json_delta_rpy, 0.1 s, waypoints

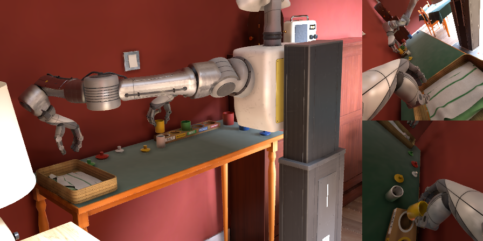R 679 34 97, 20 -8 -98, 39 92 0, 37, tips 14 22 134, 25 76 135, 7 77 135, -11 47 60. L 538 571 127, 0 0 -100, 0 100 0, 31, tips 15 -27 134, 25 -75 135, 6 -75 135, -11 -76 132. Base. Camera -878 1259 596, 73 -64 -24, -67 -74 -4

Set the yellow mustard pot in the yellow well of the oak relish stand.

{"right": {"position": {"x": -1.9, "y": -18.7, "z": -0.8}, "rotation": {"roll": -0.1, "pitch": 0.1, "yaw": -3.4}, "grip": 0.23, "thumb": {"thumb_x": 0.0, "thumb_y": 18.0, "thumb_z": -4.0}, "index": {"index_x": -1.1, "index_y": -8.3, "index_z": -1.8}, "middle": {"middle_x": -0.2, "middle_y": -9.4, "middle_z": -2.8}, "ring": {"ring_x": 0.0, "ring_y": 0.1, "ring_z": 0.0}}, "left": {"position": {"x": 0.3, "y": -0.6, "z": 0.0}, "rotation": {"roll": 0.4, "pitch": 0.4, "yaw": 0.1}, "thumb": {"thumb_x": -0.3, "thumb_y": 0.0, "thumb_z": 0.0}, "index": {"index_x": 0.0, "index_y": 0.5, "index_z": 0.0}, "middle": {"middle_x": 0.0, "middle_y": 0.5, "middle_z": 0.0}, "ring": {"ring_x": 0.0, "ring_y": 0.7, "ring_z": 0.0}}, "base": {"forward": -0.6, "left": 0.9, "turn_left": 0.0}}
